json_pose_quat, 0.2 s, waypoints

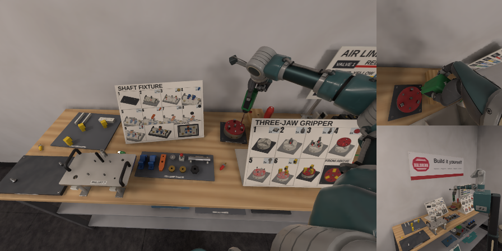R 567 -494 248, 0 0 -100, 54 -84 0, 36, tips 14 20 124, 23 70 125, 6 70 125, -10 43 56, -22 42 51. Base. Head -20 47. Camera 127 -32 663, 64 -23 -73, -34 -94 0
{"arm": {"position": [0.567, -0.494, 0.248], "rotation": [0.001, -0.960, -0.279, -0.002], "gripper": 0.036, "thumb": [0.014, 0.020, 0.124], "index": [0.023, 0.070, 0.125], "middle": [0.006, 0.070, 0.125], "ring": [-0.010, 0.043, 0.056], "little": [-0.022, 0.042, 0.051]}, "base": [0.000, 0.000, 0.000], "head": [-0.349, 0.820]}

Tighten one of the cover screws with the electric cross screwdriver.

{"arm": {"position": [0.566, -0.494, 0.244], "rotation": [0.002, -0.961, -0.276, -0.002], "gripper": 0.022, "thumb": [0.019, 0.060, 0.109], "index": [0.022, 0.051, 0.119], "middle": [0.006, 0.051, 0.117], "little": [-0.021, 0.040, 0.052]}}
